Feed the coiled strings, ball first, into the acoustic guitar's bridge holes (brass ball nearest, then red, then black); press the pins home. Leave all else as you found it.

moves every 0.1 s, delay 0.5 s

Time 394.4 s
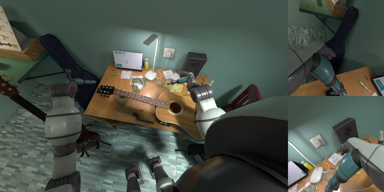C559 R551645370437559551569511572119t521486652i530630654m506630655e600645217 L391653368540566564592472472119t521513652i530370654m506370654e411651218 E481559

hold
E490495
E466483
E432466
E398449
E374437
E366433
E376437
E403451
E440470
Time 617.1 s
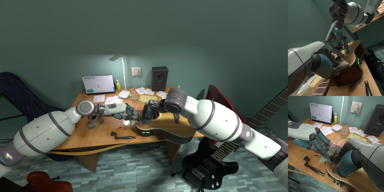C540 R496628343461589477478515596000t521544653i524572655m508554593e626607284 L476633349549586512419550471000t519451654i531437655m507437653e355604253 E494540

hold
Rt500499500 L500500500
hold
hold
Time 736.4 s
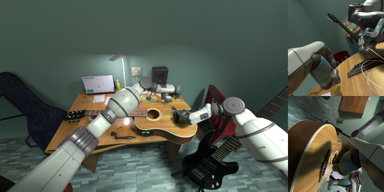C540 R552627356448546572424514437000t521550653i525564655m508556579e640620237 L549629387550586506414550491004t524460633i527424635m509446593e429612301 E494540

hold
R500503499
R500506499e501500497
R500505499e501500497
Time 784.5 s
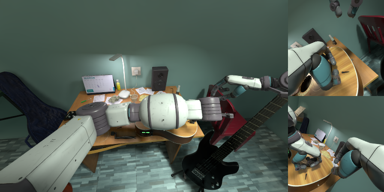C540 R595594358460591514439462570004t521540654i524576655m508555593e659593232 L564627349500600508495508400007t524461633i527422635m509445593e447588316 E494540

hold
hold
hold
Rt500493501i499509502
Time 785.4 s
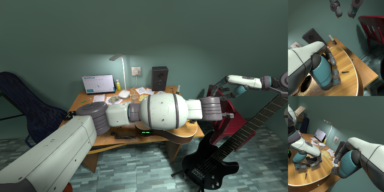C540 R595594358460591514439462570004t521540654i524576655m508555593e649609238 L564627349500600508495508401007t524461633i527422635m509445593e447588316 E494540

Rt500493498
hold
hold
hold
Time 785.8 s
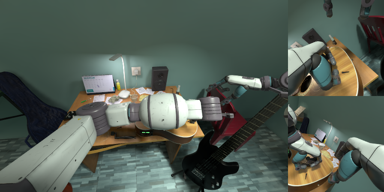C540 R595594358460591514439462570061t521504656i521616656m508555593e649609238 L564627349500600508495508400007t524461633i527422635m509445593e447588316 E494540

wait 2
R498490499499503499500t500503501i500491502 L490488505502504499500
R495482498499506497500t500506502i500488502 L479477510504508498500
R490488496498511495500t500509501i500486501 L463475517506512496500e443486501
R486504494497515493500t500511501i500488500 L453483519507515494500e428491494
R484514493497517492500t500511500i500490500 L446487523508517494500e418492488
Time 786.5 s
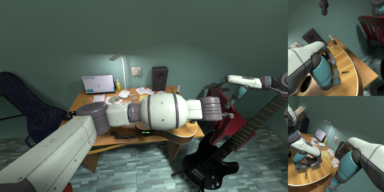C540 R595594358460591514439462570085t521486652i521629653m508555593e649609238 L564627349500600508495508400007t524461633i527422635m509445593e447588316 E494540

R485514494497518491500t500510500i500490498 L446489523508518494500e418492481
R486514494497518491500t500510499i501490492 L447488524508518494500e420490476
R486514494497518491500t500510499i502490487e503495500 L448488524507518493500e424489472
R484516493497518491500t500509495i503491483e501497505 L447489523507518493500e428488469
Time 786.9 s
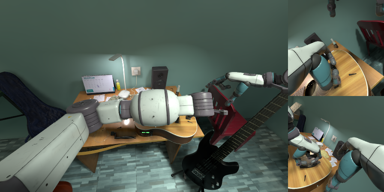C540 R594590358463592515442465573076t521490653i521619655m508555593e651605237 L558622351503599512488512402007t524461633i527422635m509445593e435585317 E494540

R485515494497518491500t501510490i502491488e501495511 L450489522507516493500e437486469
R485514495497518491500t502511483i502490493e501493516 L466492515505511495500
R486515495496518491500t502509484i501490498e498496522 L486497507
R487516495496518491500t501509490i501490500 L499501502
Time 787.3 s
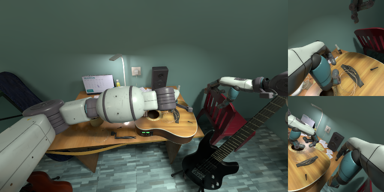C540 R589595355480596518460475588053t522505654i522602652m508555593e654603232 L536616362515596522464526410007t524461633i527422635m509445593e404581310 E494540

R487517495496517491500t500509496
R486516495496517491500t500509499i501495500
R484515495496518491500i500496500
R485515495496518491500t500506500i500497500
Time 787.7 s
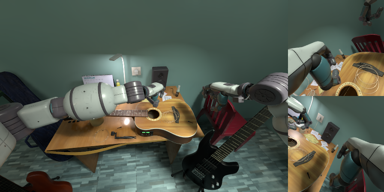C540 R584602353496599517482483597033t523519644i525590635m508555593e655602236 L519611370527593526449537423007t524461633i527422635m509445593e381576300 E494540

R486515496496517491500t500507500i500498500
R489512497497513493500t500499499i500497499m500500499
R492509498497509495500t500498500i500499500m500499500
R495506498498506496500t500501500e492500516
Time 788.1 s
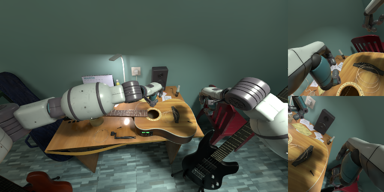C540 R579608350509599512501488599018t524529634i526581635m508555593e650603247 L518612370528593526448537423007t524461633i527422635m509445593e379576299 E494540

R494505499498506496500e501487519
R492504500499505497500t500505500e514463524
R494506499498506497500t500502499i500498499m500501499e522446526
R497513498498507497500t500502500i500501500m500501500e521443524
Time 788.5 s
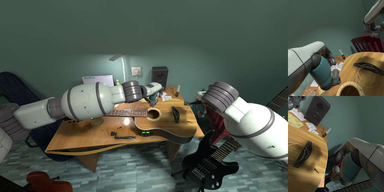C540 R574613348523597503526491596008t524537633i526577635m508555593e640610260 L518612370528593525448537423007t524461633i527422635m509445593e380576299 E494540

R498519498498506498500t500501500i500501500e513455519
R498524498e506478508
R499523499499501501500e503496499
R500516499e501503496
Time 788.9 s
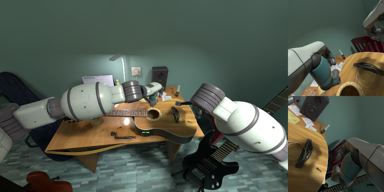C540 R571615348528596499534491594007t524538634i526576635m509554593e640605268 L518611370528592526448537423007t524461633i527422635m509445593e379575299 E494540

Re500501498
R500500500500500500500
hold
hold
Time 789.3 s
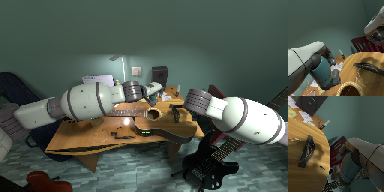C540 R571622347532595495540491591006t524539633i526577635m509555593e646587275 L518612370528593526448537423007t524461633i527422635m509445593e380576299 E494540

R499505501
R497513502
R496520502
R495522502 L500500500
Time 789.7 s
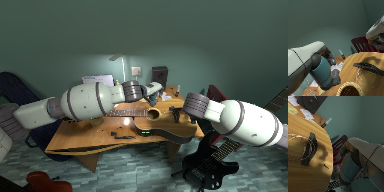C540 R570626346531595495541492591006t524539633i526577635m509555593e646588275 L518611370528592526448537423007t524461633i527422635m509445593e379575299 E494540

R496521501
R497518502
R498514501
R499512500500499500500e501500498
